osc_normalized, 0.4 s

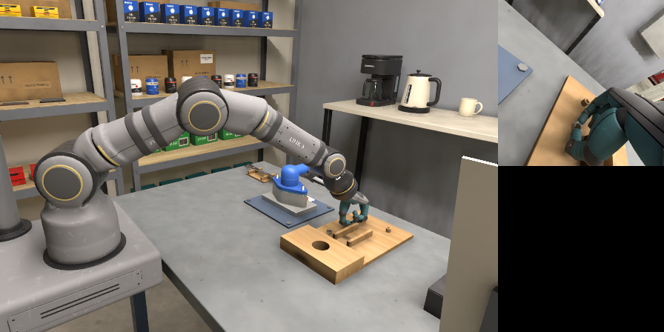R 641 -205 829, 0 0 -100, 97 -24 0, 4, tips 15 26 90, 15 48 91, 5 36 60. Base. Camera -43 -661 1266, 57 75 -34, 80 -60 2

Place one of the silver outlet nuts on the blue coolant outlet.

[0.000, 0.001, 0.048, 0.000, 0.000, 0.000, 1.00, 0.000, 0.000, 0.000, 0.000, 0.000, 0.000, 0.000, 0.001, -0.015, 0.000, 0.000, 0.000]
